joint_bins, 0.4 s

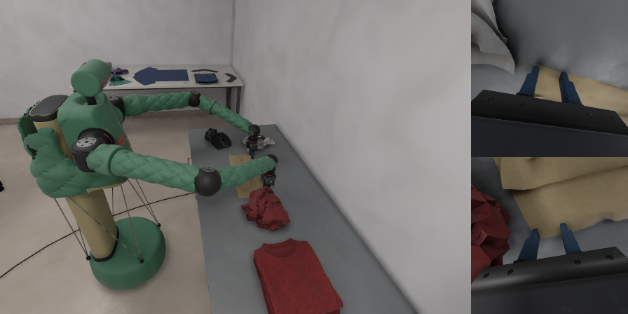R joints 91 31 -109 72 96 -72 40, 953 -214 814, 0 0 -100, 0 100 0, 39. L joints 86 27 -100 71 -90 77 45, 957 141 814, 1 0 -100, 1 -100 0, 38. Torso joints 629. Base. Camera 492 -1208 1814, 20 79 -58, 98 -21 5

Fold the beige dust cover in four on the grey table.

128 128 128 127 128 128 128 74 128 128 128 127 128 128 128 74 128 128 128 128
